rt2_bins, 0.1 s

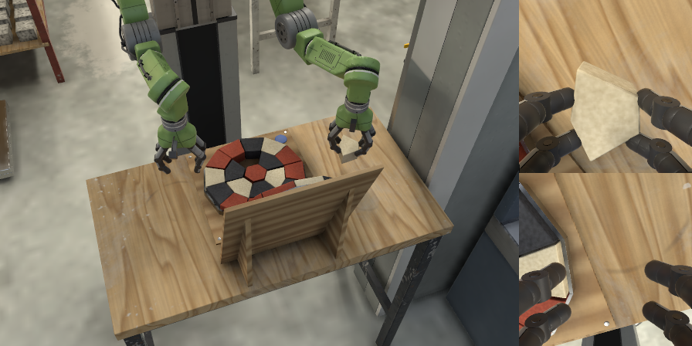R 459 -180 107, 0 1 -100, -31 -95 -1, 60, tips 18 -38 147, 18 38 146, -18 38 146, -18 -37 147. L 533 265 91, 0 0 -100, 53 85 1, 43, tips 19 30 146, 18 -30 146, -18 -25 145, -18 25 145. Base. Camera 1379 -287 1161, -60 21 -77, 33 94 0

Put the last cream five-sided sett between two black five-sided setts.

0 127 109 131 128 128 128 134 128 128 128 128 128 128 128 128 128 128 128 128 121 108 128 128 128 109 196 128 128 128 128 128 128 128 128 128 128 128 128 128 128 128
